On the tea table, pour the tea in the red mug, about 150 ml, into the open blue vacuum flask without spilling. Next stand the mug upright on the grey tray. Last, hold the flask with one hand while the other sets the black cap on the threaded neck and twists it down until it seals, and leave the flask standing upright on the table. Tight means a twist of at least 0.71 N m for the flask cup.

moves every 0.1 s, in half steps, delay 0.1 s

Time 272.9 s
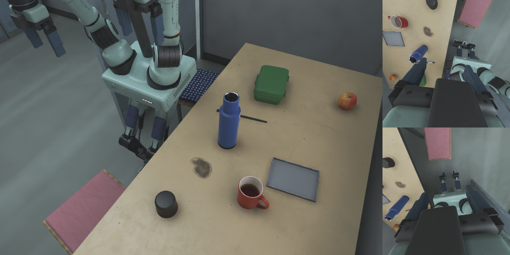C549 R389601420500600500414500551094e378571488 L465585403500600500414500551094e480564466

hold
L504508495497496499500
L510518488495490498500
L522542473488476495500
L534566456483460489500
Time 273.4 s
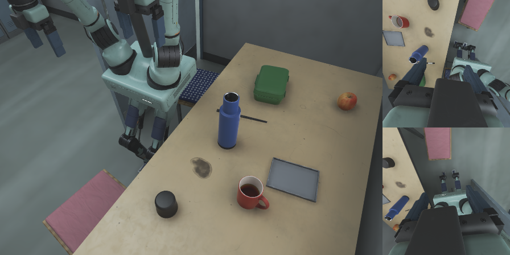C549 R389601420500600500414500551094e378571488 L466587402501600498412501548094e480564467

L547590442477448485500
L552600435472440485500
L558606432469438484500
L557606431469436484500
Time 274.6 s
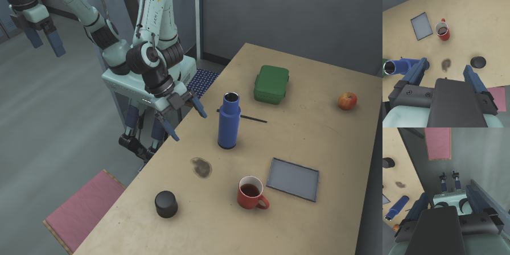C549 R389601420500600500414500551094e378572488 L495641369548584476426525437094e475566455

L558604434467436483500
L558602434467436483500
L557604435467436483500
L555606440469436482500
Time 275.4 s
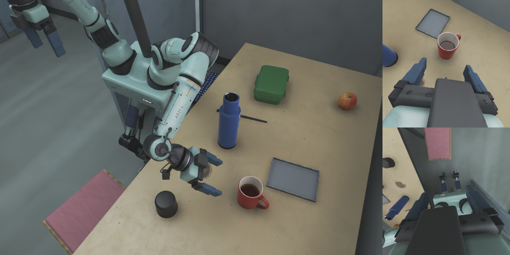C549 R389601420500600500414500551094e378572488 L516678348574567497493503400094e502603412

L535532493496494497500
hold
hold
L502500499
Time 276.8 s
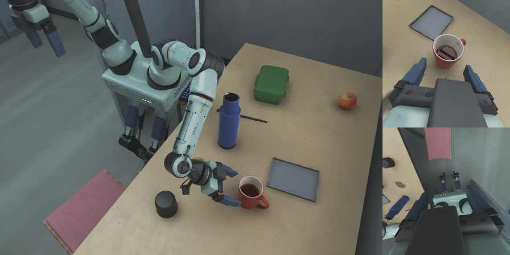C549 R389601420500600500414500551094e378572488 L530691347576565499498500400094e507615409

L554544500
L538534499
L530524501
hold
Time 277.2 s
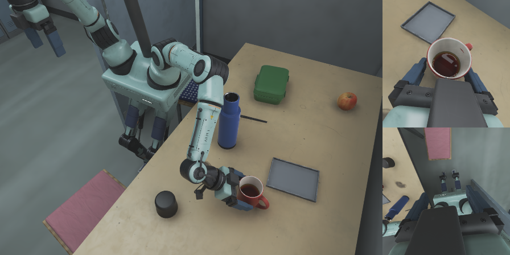C549 R389601420500600500414500551094e378572488 L540700347576565499499500400094e510620409

hold
L500500500
L500500500500500500460
L500500500500500500460
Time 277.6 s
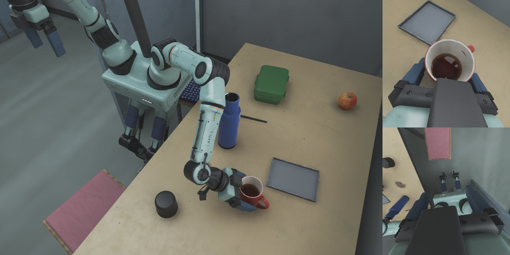C549 R389601420500600500414500551094e378572488 L542701347576565499498500400094e511621409

L500500500500500500460
L500500500500500500490
L500500500500500500490
L500500500500500500490
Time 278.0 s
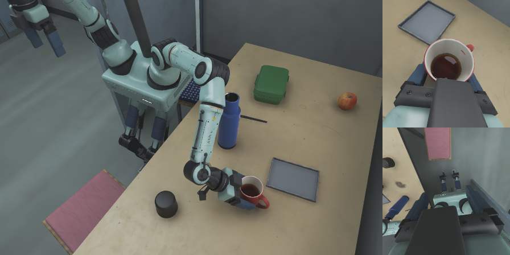C549 R389601420500600500414500551094e378572488 L542701347576565499498500400080e511621409

hold
hold
hold
hold
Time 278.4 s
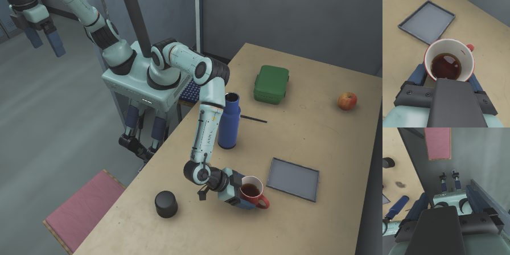C549 R389601420500600500414500551094e378572488 L542701347576565499498500400080e511621409

L500490500
L500476500
L500448500498502501500e505466515
L494422501498504501500e504446525
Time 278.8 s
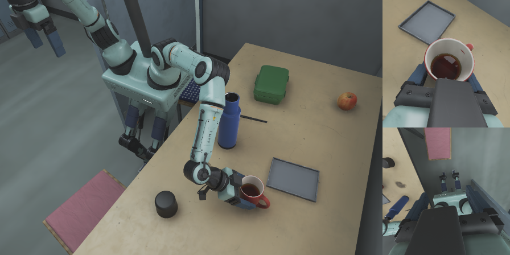C549 R389601420500600500414500551094e378572488 L542700347575566499498500400079e511620409

L480398506496514502500e500418540
L469386509495524503500e492396556
L458380515494534505500
L452376516494538505500
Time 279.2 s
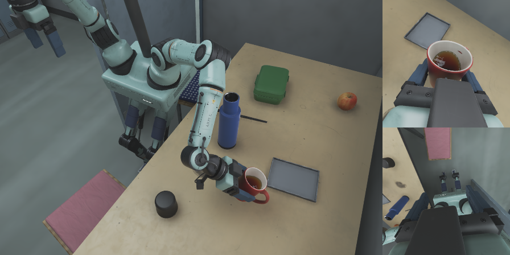C549 R389601420500600500414500551094e378572488 L539685348574567492491498400078e511607415

L448376517495540507500
L447376516492542506500
L446378517493542508500
L444378517494542505500
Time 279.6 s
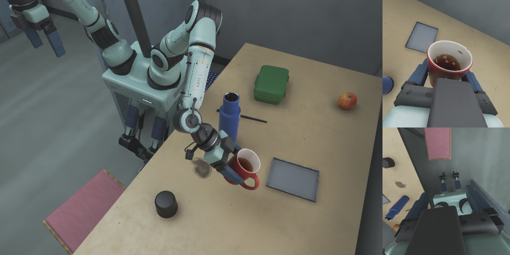C549 R389601420500600500414500551094e378572488 L531663351567569472467493406078e503585431

L442380518495542507500
L442378518494542505500
L444378522490542507500
L442378527490544507500
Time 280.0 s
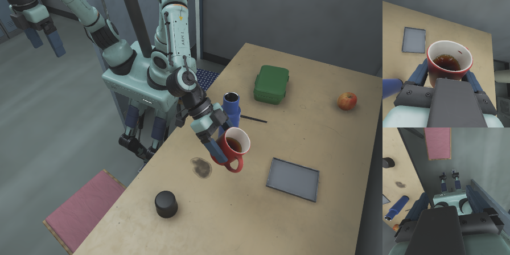C549 R389601420500600500414500551094e378572488 L521643354553571454444488418078e480568448

L444386535490544507500
L444398544493544508500
L444416553494544510500
L443434565494546510500
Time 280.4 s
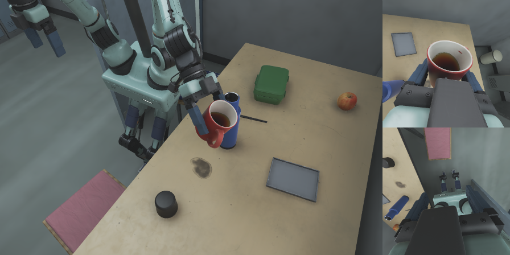C549 R389601420500600500414500551094e378572488 L510623360535569437425481437078e473564467

L444460585497546511500
L449486602498544510500
L458514616501544511500
L471534618501544511500
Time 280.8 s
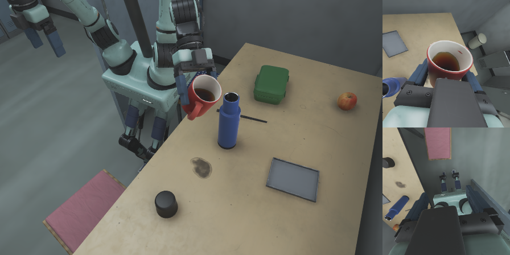C549 R389601420500600500414500551094e378572488 L501614373513569429412475460078e482565489

L487552615502546513500
L498564611504546512500
L511576605504546512500
L521582602505544509500
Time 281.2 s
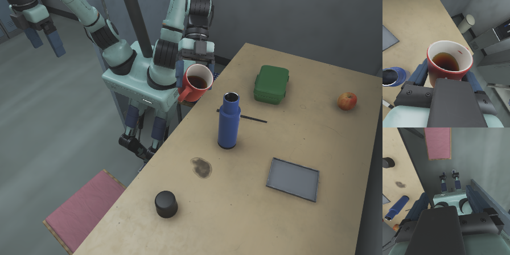C549 R389601420500600500414500551094e378572488 L497622394488569428406469485078e497577510

L528586598505544509500
L530586595505542509500
L528578585505538509500
L524568573506534508500
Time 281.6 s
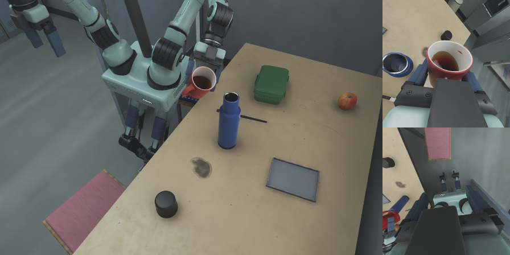C549 R389601420500600500414500551094e378572488 L501636411466568435407464510078e512596524

L518550554505524504500e519546520
L514534536504516503500e506520508
L507516519503508501500e496498502
Le500500500
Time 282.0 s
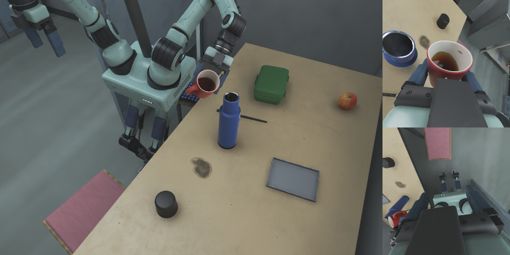C549 R389601420500600500414500551094e378572488 L505646422454568443412460524078e517606529

hold
hold
hold
hold
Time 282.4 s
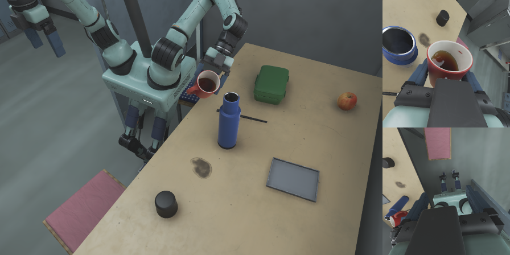C549 R389601420500600500414500551094e378572488 L505647423453568445412460525078e517606529

hold
hold
hold
hold
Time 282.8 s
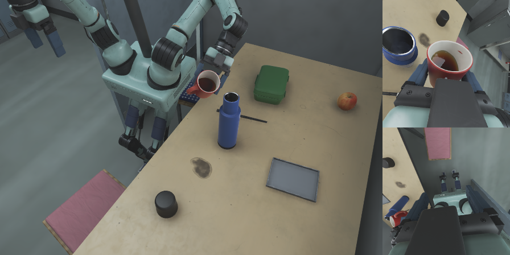C549 R389601420500600500414500551094e378572488 L505647423453568445412460525078e517606528

hold
hold
hold
hold
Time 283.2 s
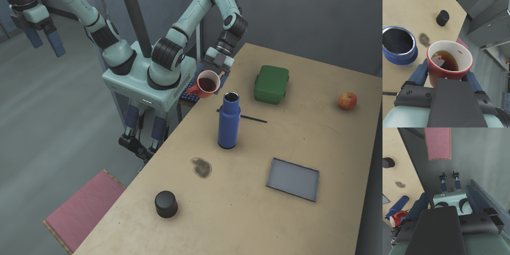C549 R389601420500600500414500551094e378572488 L505647423453568445412460525078e517606528

hold
hold
L501498502496500502500e495498503
L502496504495502503500e494500505
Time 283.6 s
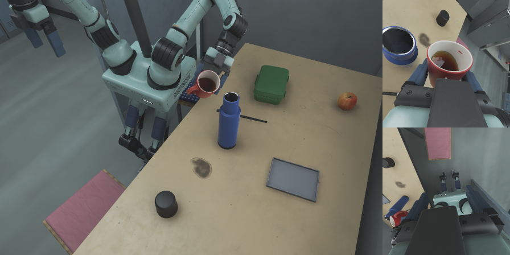C549 R389601420500600500414500551094e378572488 L505647423453568445412460525078e517606528

L505496504489502505500e493508513
L505494506485504505500e497520515
L508492507479504508500e496528522
L509490509476504510500e492528524
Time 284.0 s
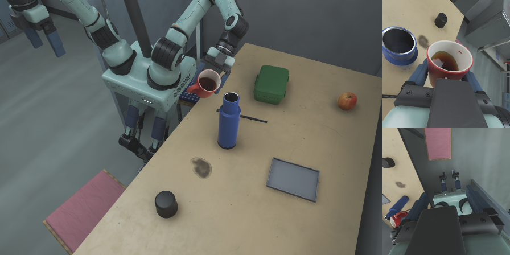C549 R389601420500600500414500551094e378572488 L506647423450564442413459529078e516607530

L512488510474504511500e492526520
L512490510476504510500e493528522
L510492511478504509500e497530517
L509492509479504508500e498526514
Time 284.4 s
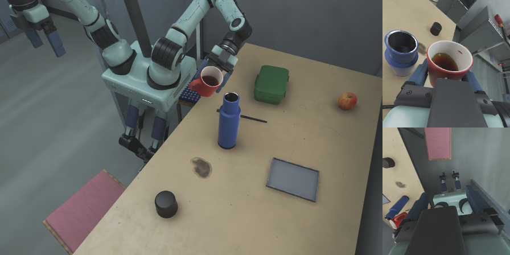C549 R389601420500600500414500551094e378571488 L508645425445552434417459537078e515612534

L505494506485504505500e499520512
L502494504488502504500e496508506
L501496502
hold
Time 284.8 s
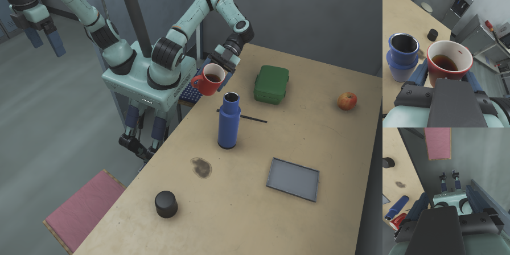C549 R389601420500600500414500551094e378571488 L509644426442543431419460543078e515616536

L501498502
hold
hold
hold
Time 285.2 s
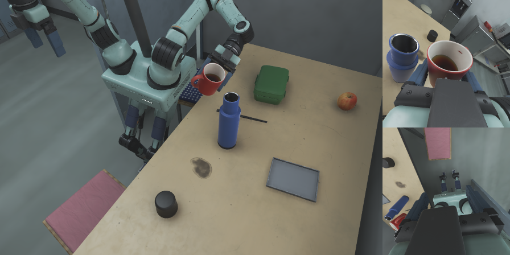C549 R389601420500600500414500551094e378571488 L509644426442542430419460543078e514616536

L502496499505500504500
L505492497509500509500e503470480
L508490494517500516500e511460469
L511488490521500519500
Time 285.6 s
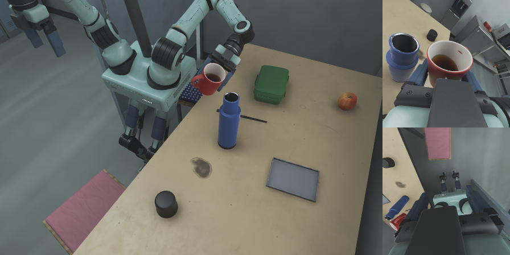C549 R389601420500600500414500551094e378571488 L509644426441542431420457543078e515614535

L510488488524500521500
L512484487523500522500
L512482487523500522500
L512482487523500522500
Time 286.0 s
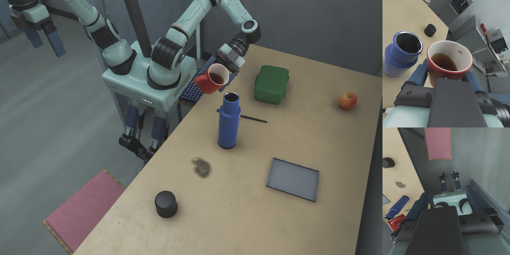C549 R389601420500600500414500551094e378571488 L511642424436544437426443536078e518607529

L510484488522500520500
L509486491522500520500
L507490492521500519500
L505496493520500517500
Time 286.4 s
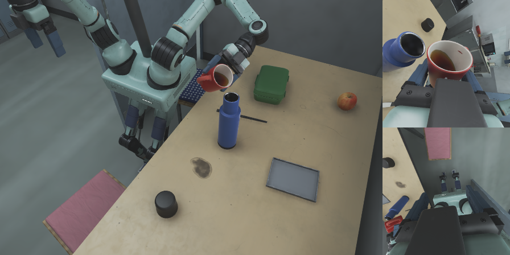C549 R389601420500600500414500551094e378571488 L513639422430543443435429527078e521603522

L505502493517500516500
L504506495517500516500
L504506498516500514500
L502502499516500514500
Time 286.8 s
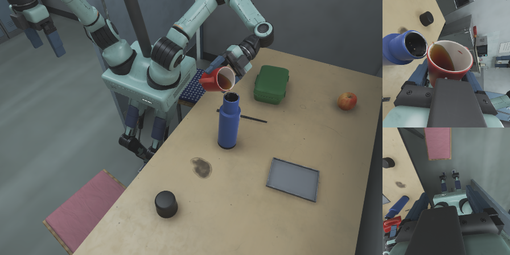C549 R389601420500600500414500551094e378571488 L514639421426542448442420518078e524601517

L501498497514500513500
L503496496514500515500
L503496496514500513500
L504494498514500513500
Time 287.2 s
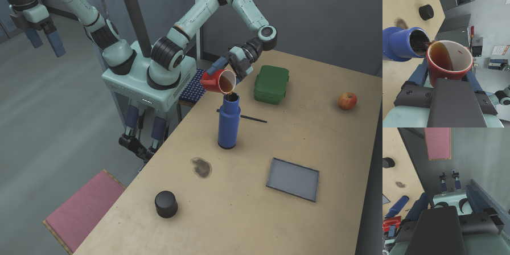C549 R389601420500600500414500551094e378571488 L515640420422541452449414510078e526600513

L502494499514500513500
L501492497514500513500
L503492496516500514500
L503492496516500514500
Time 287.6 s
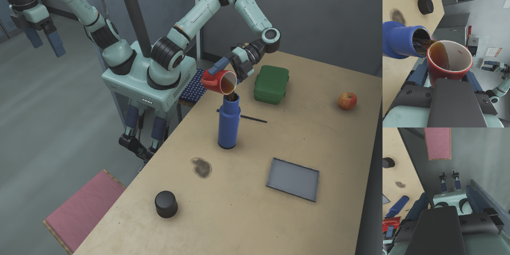C549 R389601420500600500414500551094e378571488 L515639420419538456457410502078e527599509

L503494496515500512500
L503492496514500513500
L503492496514500513500
L503492496514500513500
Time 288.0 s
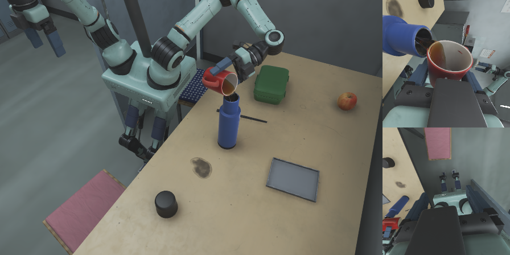C549 R389601420500600500414500551094e378571488 L516638419416536459464407494078e529598506

L503492496514500513500
L504492495514500515500
L504490495517500516500
L506490495517500516500
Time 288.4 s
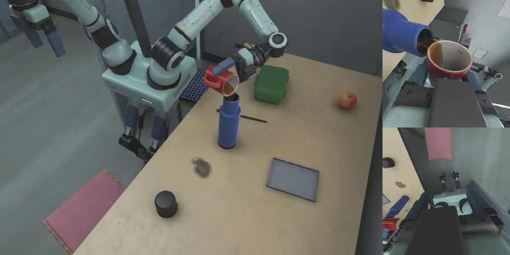C549 R389601420500600500414500551094e378571488 L516637419413532462472405486078e530597502

L506488495520500517500
L505486493521500519500
L505486493524500521500
L507486492525500523500
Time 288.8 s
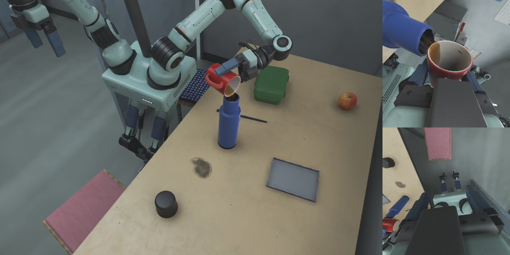C549 R389601420500600500414500551094e378571488 L517635418410527466482405474078e532597498

L509488491525500523500
L508488489523500522500
L507490492518500518500
L505492493516500514500
